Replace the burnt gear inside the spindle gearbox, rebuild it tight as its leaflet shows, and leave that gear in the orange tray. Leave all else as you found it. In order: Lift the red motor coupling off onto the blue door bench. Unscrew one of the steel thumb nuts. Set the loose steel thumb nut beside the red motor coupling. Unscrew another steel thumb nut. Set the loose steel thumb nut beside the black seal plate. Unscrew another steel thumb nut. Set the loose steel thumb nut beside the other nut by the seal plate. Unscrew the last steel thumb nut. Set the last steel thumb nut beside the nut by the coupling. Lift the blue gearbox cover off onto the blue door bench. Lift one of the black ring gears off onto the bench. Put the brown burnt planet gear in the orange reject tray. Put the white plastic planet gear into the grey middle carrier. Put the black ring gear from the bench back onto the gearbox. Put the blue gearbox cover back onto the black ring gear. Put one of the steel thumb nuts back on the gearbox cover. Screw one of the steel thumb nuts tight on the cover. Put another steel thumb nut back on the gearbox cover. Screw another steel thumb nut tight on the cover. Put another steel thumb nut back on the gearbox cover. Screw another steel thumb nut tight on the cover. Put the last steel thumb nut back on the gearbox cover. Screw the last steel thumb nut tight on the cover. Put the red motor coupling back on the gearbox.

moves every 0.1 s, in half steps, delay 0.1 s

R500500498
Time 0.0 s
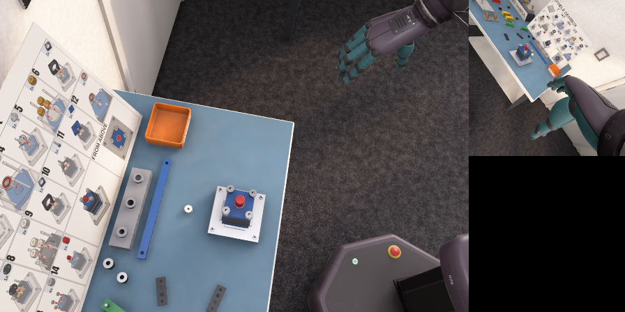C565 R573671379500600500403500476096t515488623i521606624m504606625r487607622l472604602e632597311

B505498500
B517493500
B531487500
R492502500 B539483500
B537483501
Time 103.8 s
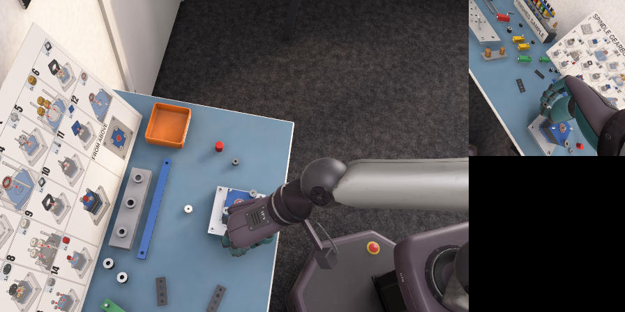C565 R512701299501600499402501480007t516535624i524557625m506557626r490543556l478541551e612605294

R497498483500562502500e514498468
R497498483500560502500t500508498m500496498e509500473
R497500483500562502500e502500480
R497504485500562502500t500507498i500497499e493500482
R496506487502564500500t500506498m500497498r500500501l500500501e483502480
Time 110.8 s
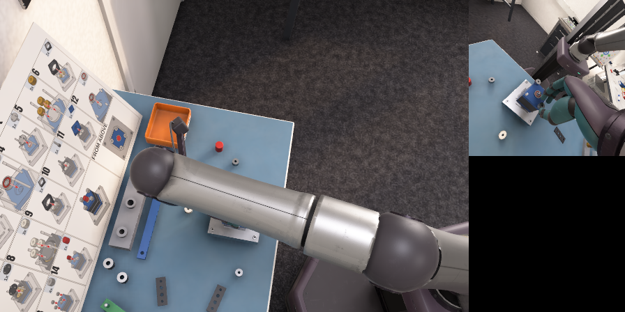C565 R503704319500600499600500501017t515531624i524563626m507563626r490540566l479539560e555636283

R502514500
hold
hold
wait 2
Rt500505500i500494500m500494500
R502498500500492498500
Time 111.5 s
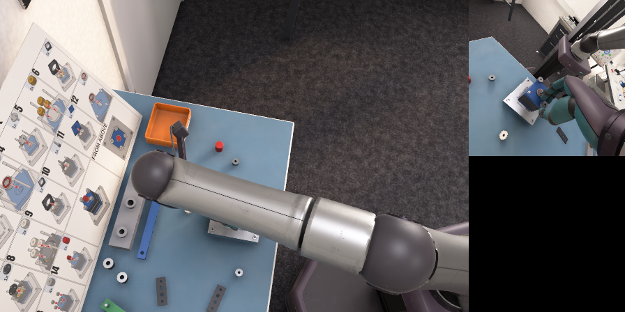C565 R502706319500600499600500501017t515531624i524563626m507563626r490540566l479539560e554636283

R502500498500452500500i500494500m500494500
R502500498500406500500t499500500i500493500m500499500e540460463
R504500499500368500500t500501499i500498499m500498499
R502500498502352500500t500506498i499496498m500496498r500500499l500500499
R502498498502344500500t501511497i498496498m500495498r500500497l500500497
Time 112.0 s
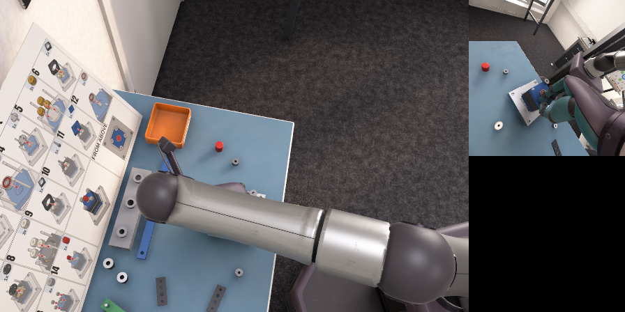C565 R503707318500600499592501540009t515533625i525556627m507559626r490540566l479539560e559631278

R502498498502344500500l501500497
R502498500500342500500r500500497
R504498501500344500500t500509497i499496498r500500497l501501497
R504498501502342500500
R504498499502348502500r500500497
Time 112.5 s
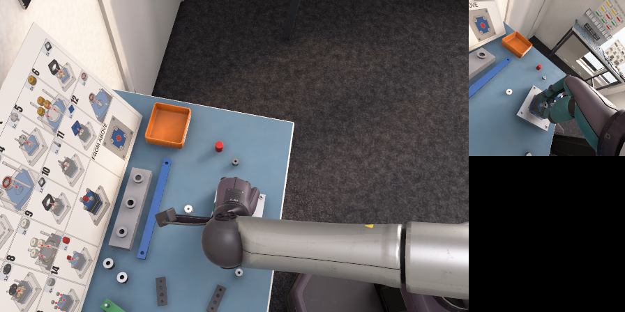C565 R503707318500600499507501600007t516534624i524556626m507557625r490540563l479539556e581615276

R504498499502366502500r500500497l500500498
R504498501502386502500
R504498501500402502500r500501497l500500498
R504498501500412502500
R504498503500420502500
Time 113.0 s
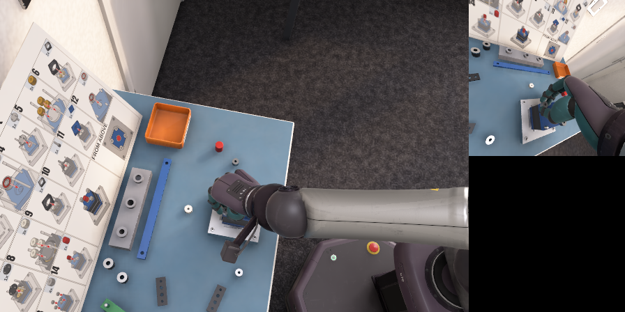C565 R503707318501600499424501565007t516535624i524557625m507558626r490540559l479540553e598608286

R504498503500424502500i499495498r500501499l500501499
R504498503500426502500
R504498503500424502500
R502498502498418502500r499501499l500501499e510516596
R502498502498410502500
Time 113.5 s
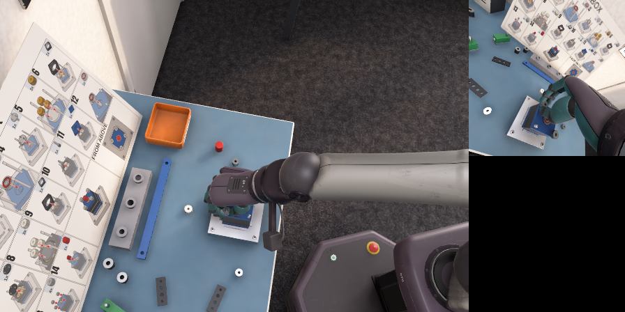C565 R503707318501600501401501516007t516535624i524557625m507558626r490541557l478541552e602607298

R502498502496402501500
R502498502495384503500t499508498r500502499
R502496502495366503500
R502496502496352501500
R502496502496346501500
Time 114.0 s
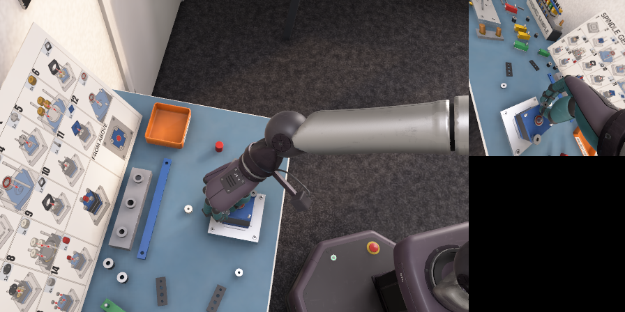C565 R503707318501600501416502445007t515535624i524556625m507558626r490543556l478542551e600614321

R502498502496344499500
R500498502496344499500
R500498502498344500500
R500498502498346500500
R500498502498346498500
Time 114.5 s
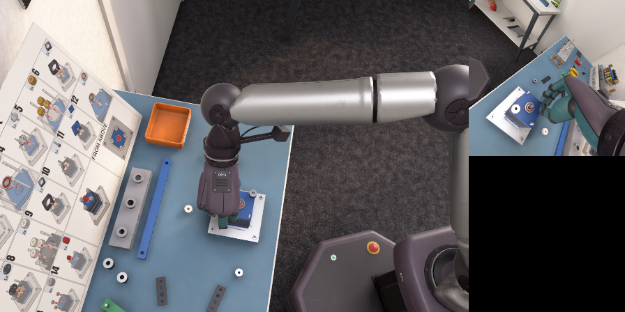C565 R503707319499600500510501401007t515535624i524557625m507558626r490543556l478542551e581633338

R500498500500354498500
R500498500501392496500
R502498500501436496500t500506498i499496499m499496498
R502498500500470498500t500502500i500499500m500499500
R502494500500490498500t500499500i500501500m500501500
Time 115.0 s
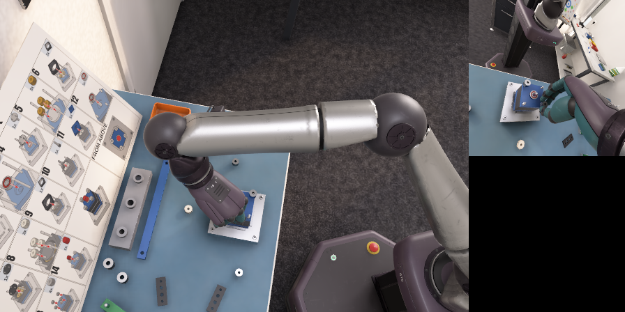C565 R502707319500600500583500445007t516536624i524557625m507558626r490543556l478542551e564644333

R502484500500518500500t500497500i500503500m501503500
R502474500500548500500t500496500i500504500m500504500
R504474501500588500500
R504484499500622500500m500503500r500499501l500500501
R504492499500644500500m500501500r500498504l500499504
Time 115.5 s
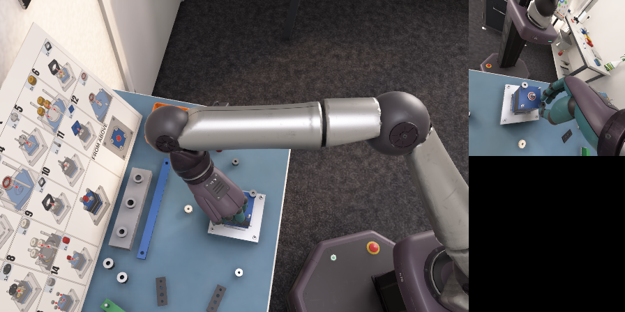C565 R502704319500600500573500431015t516532625i524561626m507562626r490543556l478542551e567642334

R502496498498654500500t499500500i499501500r500499503l500499503
R502496498498658500500m500499500r500498506l501498505
R502496500498658502500r500499504l501500503
R502498500500658502500m500499499l500500503
R504500501500658502500r500500502l500500502
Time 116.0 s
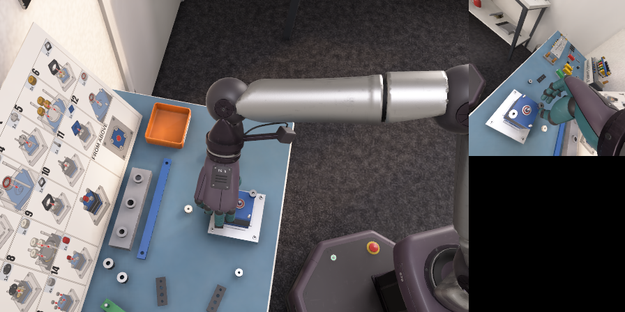C565 R502703318501600500477501403017t515531625i524563626m507563626r490541562l478540556e588626334

R504500501500654502500r500500502
R506500501500648502500r500500502
R504498501502630502500r500500502l501500501
R504496501502608502500
R502496500502592502500
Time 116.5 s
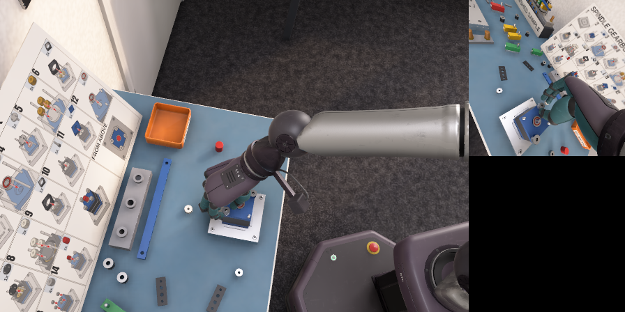C565 R503703319502600500404502473016t515531625i523563626m507562625r490541565l478540558e603610311

R502496500502582502500l500499501
R500496500502578502500
R500496498502576502500
R500496498502576500500r500500501
R500496500502578500500
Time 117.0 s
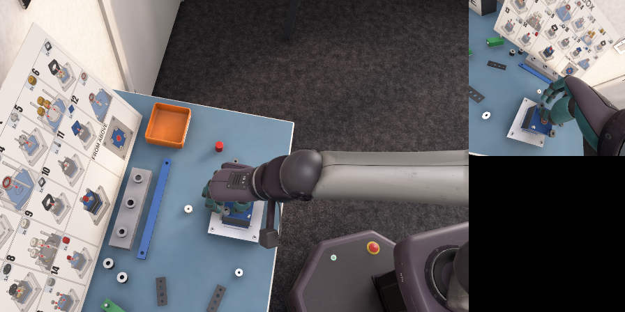C565 R503703319501600499405501532016t515531625i523563626m507562625r490541565l478539559e604607295

R500496502502588500500
R500496502504600501500
R500498502504614501500
R500498502504630499500e416528463
R502498502504644499500
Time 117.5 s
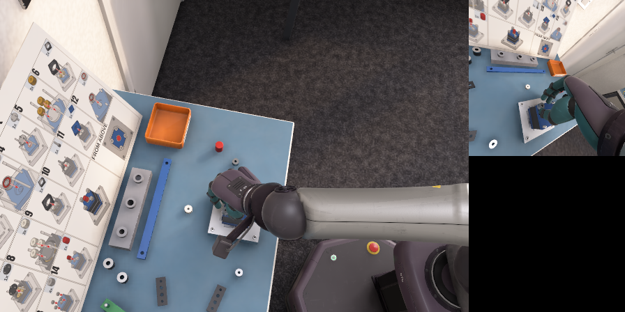C565 R503703318500600498444502583016t515531625i523563626m507562625r490541566l478539559e597608286

R502498500502654498500
R502500498502656498500
R503500496500658498500
R503500496501656496500
R503500496499656496500e387586526
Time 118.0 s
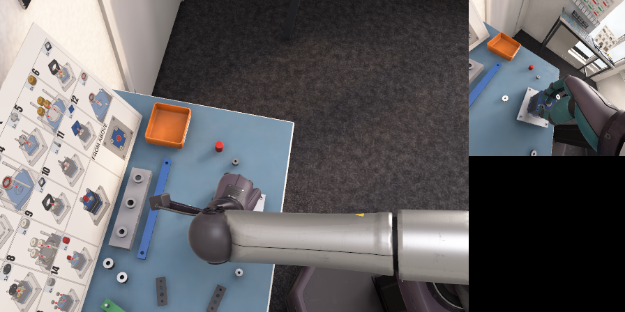C565 R502703319498600500545501589016t515531625i523563626m507562625r490541566l478539559e575619279

R502504498498650498500
R502516498496628497500
R504526501496598497500
R502522498496560497500
hold
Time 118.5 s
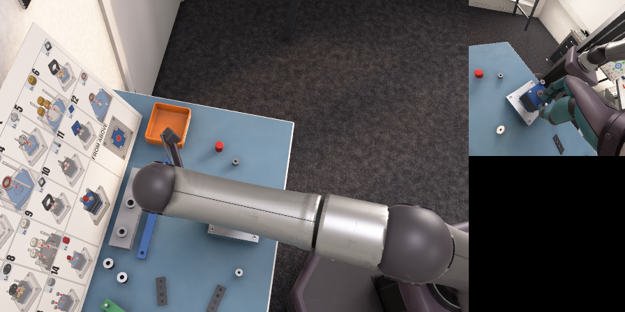C565 R502705319500600501599500513016t515531625i523563626m507562625r490541566l478539559e557633285

R502504498
hold
hold
hold
Rt500502500i500498500m500499500
Rt500506500i500494500m500495500
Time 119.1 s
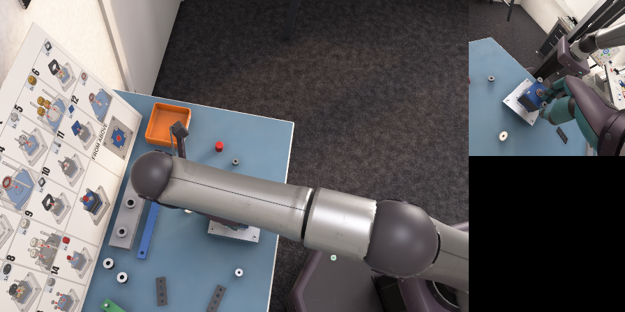C565 R503706318500600500600500500016t515531625i523563626m507562625r490541566l478539559e555635287

R502498500500492502500
R502500500500452502500t500506500i500493500m500495500
R502500500500404502500t500503499i500498499m500499500
R502500498500368500500t501507497i499497498m499497498r500500499l500500499
R502500498502350500500t501510496i499496498m499496498r500500497l501500497e583428461
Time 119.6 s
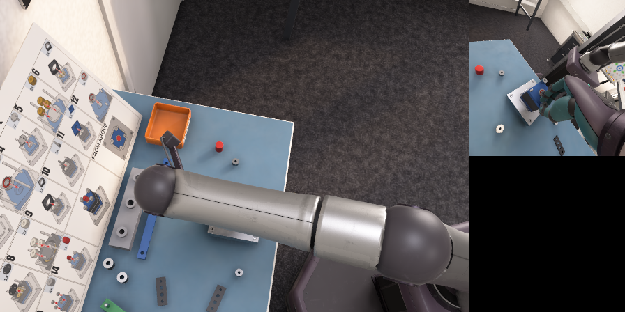C565 R503707318499600499595501530008t515534625i524557626m507559626r490541566l478539559e557632284

R504498501502346500500
R504496501502344500500m500497499r500500497l501501497
R504496501502344500500r500500497l501501497
R504498501502344500500
R504498499502344500500t499509497m500498499r500500497l500500498
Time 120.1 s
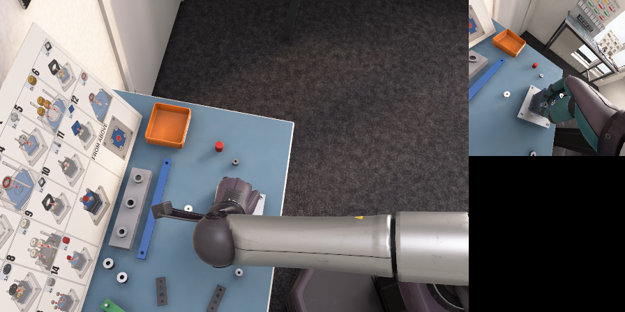C565 R503707318500600499518501598007t516535624i524557626m506557625r490540562l479540555e577617280

R504498499502346502500r500500497l500500498
R504498501502366502500
R504498501502386502500r500501497l500501498
R504498501500404502500
R504498503500412502500
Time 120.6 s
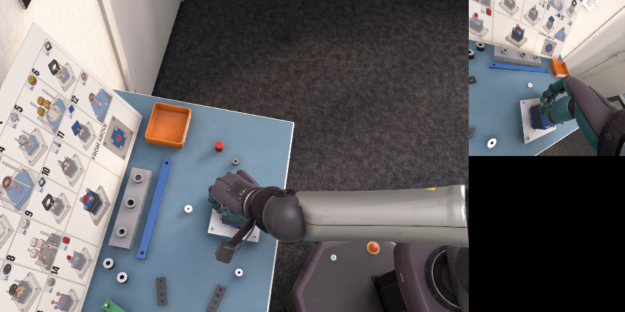C565 R503707318501600500429501570007t515536624i524557626m506558625r490541558l479540552e597608287

R504498503500418502500
R504498503500424502500i499495498m500496498r499501499l500501499
R503498505500426502500
R501498504498424502500e515510587
R502498502498418502500
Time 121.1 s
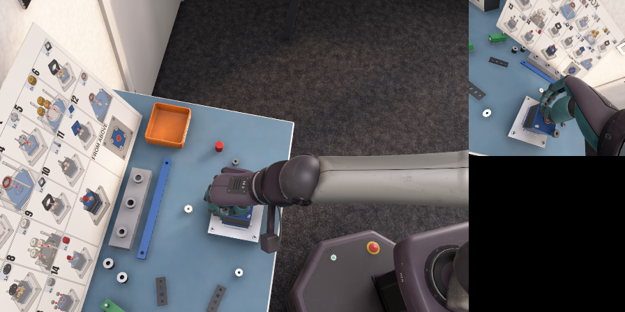C565 R503707318501600501402501520007t515536624i524557625m506559625r490542556l478542551e603607297

R502498502498412502500
R502496502497404504500
R502496502495386503500
R500496502496366501500e468576653
R500496502496352501500
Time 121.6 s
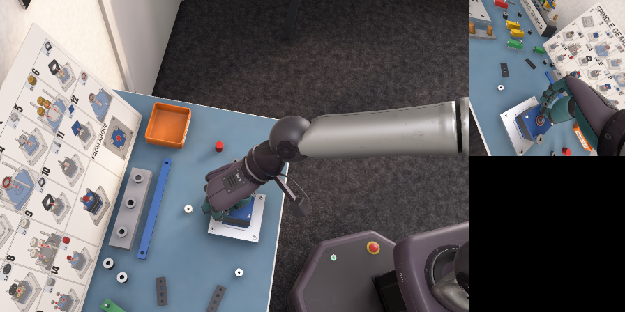C565 R503707318501600501411501454007t515536624i524557625m506558624r490542556l478542551e603612318

R500496502496346501500
R500496502498346502500
R500498502498346500500
R500498502498346500500
R500498502500346498500
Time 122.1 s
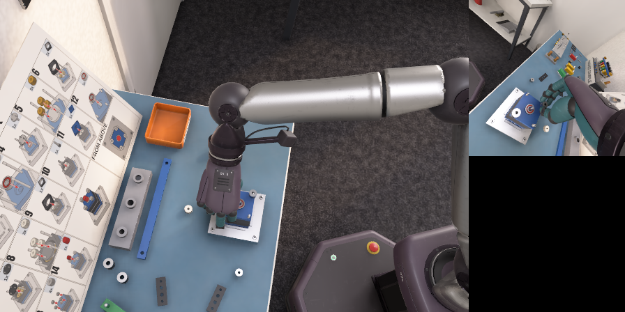C565 R503706319499600500500500400007t515535624i524557625m506558624r490542556l478542551e588632342

R500498500500344498500
R500498498500352498500
R500496498501392496500
R502496498501438496500t499506499i499496499m500497500r500501499
R502496498502472498500t500502500i500499500m500499500r500501500e482500478
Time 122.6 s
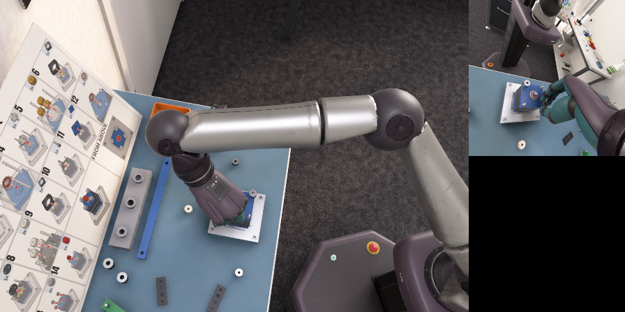C565 R502707319499600499582500443007t515536624i524557625m506558625r490542556l478542551e566646337

R502494500502492500500t500499500i500501500m500501500r500499500
R502482498502518500500t500497500i500504500m500503500r500499500e506482491
R502474500500548500500m500503499
R504474501500588500500
R504484501500622500500i500502500m500501500r500499502l500499502
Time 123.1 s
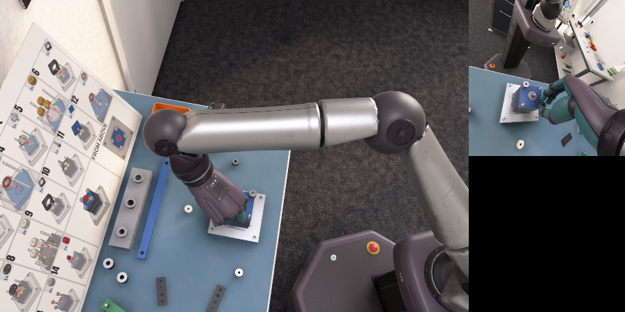C565 R502704319500600500578500437013t515533624i524561626m506561625r490542556l478542551e565645335

R502492498500644500500t500499500r500499506l500499503
R502496498498654500500l501497504
R502498498498658500500l501499505
R502498498498658500500m500501500r500500502
R502498498498660502500t500499500r500500502l500500503
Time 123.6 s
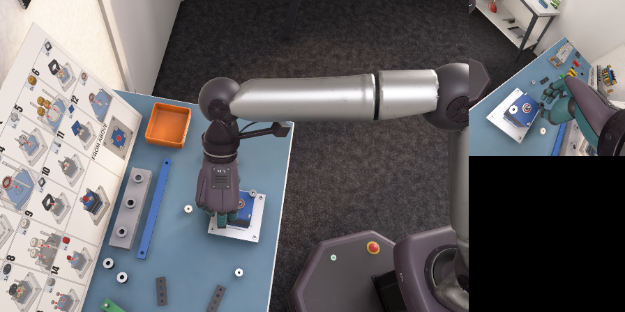C565 R503703319501600501488501401015t515532624i524562626m506562625r490540562l479539556e584631338

R502498500500658502500r500500502
R504500501500658502500r500500502l500500502
R504500501502652502500r500500502
R504500501502632502500r500500502
R504498503502608502500
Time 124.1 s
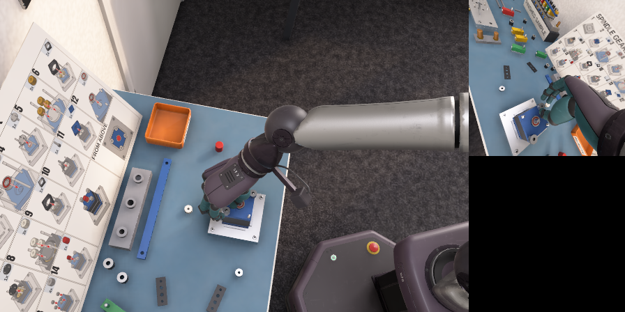C565 R503703318502600500406502465017t515531624i524562626m506563625r490540565l478539559e603612318

R502496502501590504500
R502496500502582502500
R500496498502580502500
R500496498502578502500
R500496498502578502500
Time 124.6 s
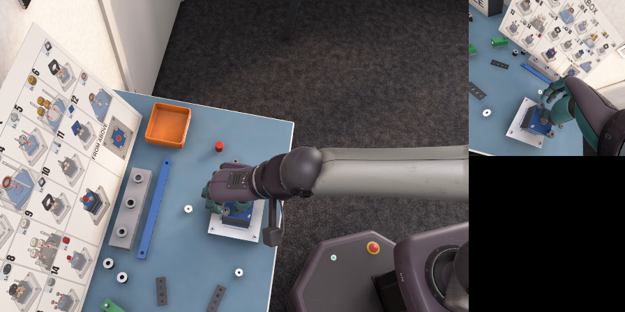C565 R503703319501600499404501528017t515531624i524562626m506563625r490540566l478540559e604607298

R502496500502578500500
R502496500502588500500
R500496502502602500500
R500496502504616501500e437518467
R500496502504632501500
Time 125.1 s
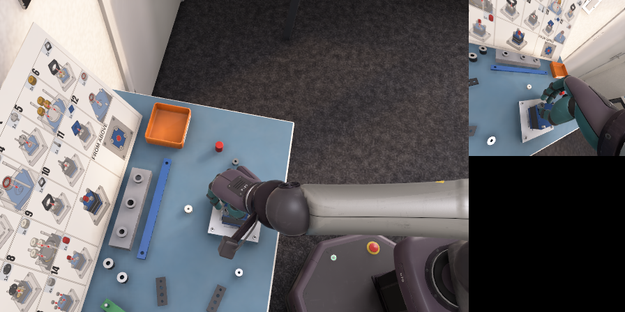C565 R503703318500600498438502579017t515531624i524562626m506563625r490540566l478540559e600607288

R500498502504644499500
R500498500502654498500
R502500498502656498500
R502500498500658498500
R503500496500656498500e380584509
